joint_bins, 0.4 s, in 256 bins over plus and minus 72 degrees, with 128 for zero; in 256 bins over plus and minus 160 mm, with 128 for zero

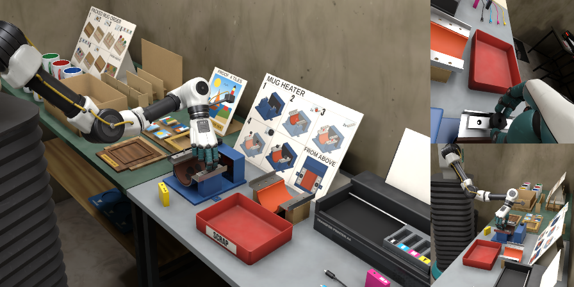R joints 29 24 64 -12 -113 116, 410 -519 112, 0 0 -100, -69 -72 0, 24, tips 15 28 123, 24 67 125, 6 67 124, -10 40 65, -22 39 58. Torso joints 440. Base. Camera -768 -1302 952, 74 48 -48, 54 -84 0

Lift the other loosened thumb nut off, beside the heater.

128 128 128 129 128 129 13 129 144 124 127 119 126 128 121 125 128 128 124 129 128 125 128 128 128 128
